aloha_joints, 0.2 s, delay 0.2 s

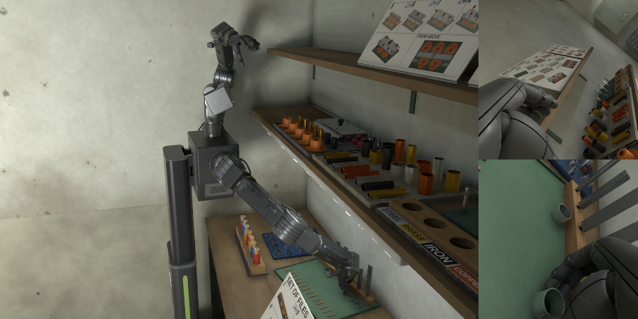R joints 47 58 -84 63 132 -42 -103, 479 -369 827, 11 -4 -99, 30 95 -1, 23, tips 12 18 104, 20 53 106, 5 54 106, -8 34 55, -18 33 50. L joints 157 21 -63 81 124 -65 25, 180 -84 1701, 30 -53 -80, -18 79 -59, 81, tips 13 10 103, 18 -89 104, 3 -90 105, -11 -90 102, -24 -88 86. Torso joints 850. Base. Camera -227 -1563 1816, 23 92 -32, 97 -25 -2
[2.734, 0.370, -1.091, 1.408, 2.170, -1.130, 0.432, 1.00, 0.013, 0.010, 0.103, 0.018, -0.089, 0.104, 0.003, -0.090, 0.105, -0.011, -0.090, 0.102, -0.024, -0.088, 0.086, 0.827, 1.011, -1.472, 1.106, 2.311, -0.727, -1.797, 0.29, 0.012, 0.018, 0.104, 0.020, 0.053, 0.106, 0.005, 0.054, 0.106, -0.008, 0.034, 0.055, -0.018, 0.033, 0.050, 0.850, 0.000, 0.000, 0.000]

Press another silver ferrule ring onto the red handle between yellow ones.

[2.735, 0.370, -1.091, 1.409, 2.170, -1.130, 0.432, 1.00, 0.013, 0.010, 0.103, 0.018, -0.089, 0.104, 0.003, -0.090, 0.105, -0.011, -0.090, 0.102, -0.024, -0.088, 0.086, 0.870, 1.066, -1.510, 1.243, 2.241, -0.713, -1.710, 0.08, 0.013, 0.026, 0.103, 0.019, 0.052, 0.105, 0.005, 0.051, 0.104, -0.008, 0.034, 0.052, -0.018, 0.033, 0.048, 0.850, 0.000, 0.000, 0.000]
